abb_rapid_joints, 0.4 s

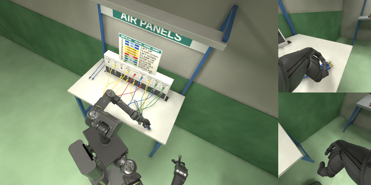R joints 86 104 -82 127 88 -65 84, 394 -375 1051, 9 62 -78, 65 -63 -42, 14, tips 14 21 91, 14 58 91, 6 37 63, -8 34 56, -17 33 50. L joints 65 38 -100 105 27 -31 96, 477 -9 846, -13 -54 -83, -97 23 -1, 0, tips 13 -35 91, 17 -43 92, 6 -37 56, -8 -33 50, -18 -33 45. Torso joints 740. Base. Camera -50 -299 2212, 43 39 -81, 76 -64 10
T_ROB_R: MoveAbsJ [86.1,103.8,-81.6,126.9,88.5,-64.9,84.2], vmax, fine, tool0;
T_ROB_R: g_MoveTo 13.7;
T_ROB_R: Set_thumb [14.3,21.1,90.5];
T_ROB_R: Set_index [14.4,57.8,91.1];
T_ROB_R: Set_middle [5.6,37.0,62.6];
T_ROB_R: Set_ring [-8.1,33.8,55.7];
T_ROB_R: Set_little [-17.4,32.6,50.1];
T_ROB_L: MoveAbsJ [65.4,37.7,-99.9,105.5,27.3,-31.3,96.0], vmax, fine, tool0;
T_ROB_L: g_MoveTo 0.0;
T_ROB_L: Set_thumb [13.2,-34.9,90.8];
T_ROB_L: Set_index [17.0,-43.3,91.6];
T_ROB_L: Set_middle [5.6,-36.7,55.6];
T_ROB_L: Set_ring [-7.8,-33.2,49.9];
T_ROB_L: Set_little [-17.5,-33.0,45.1];
Set_torso [740.2];
Set_base [0.0,0.0,0.0];

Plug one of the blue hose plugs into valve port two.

T_ROB_R: g_MoveTo 14.2;
T_ROB_R: Set_thumb [14.4,20.5,90.1];
T_ROB_R: Set_index [14.5,58.3,91.1];
T_ROB_R: Set_middle [5.6,37.1,62.7];
T_ROB_R: Set_ring [-8.2,33.9,55.3];
T_ROB_R: Set_little [-17.7,33.1,49.6];
T_ROB_L: MoveAbsJ [66.6,37.0,-100.9,102.1,29.8,-28.5,94.2], vmax, fine, tool0;
T_ROB_L: g_MoveTo 16.3;
T_ROB_L: Set_thumb [13.4,-19.4,90.5];
T_ROB_L: Set_index [14.8,-60.2,91.8];
T_ROB_L: Set_middle [5.6,-36.5,62.2];
T_ROB_L: Set_ring [-7.8,-33.2,52.9];
T_ROB_L: Set_little [-17.7,-32.4,49.2];
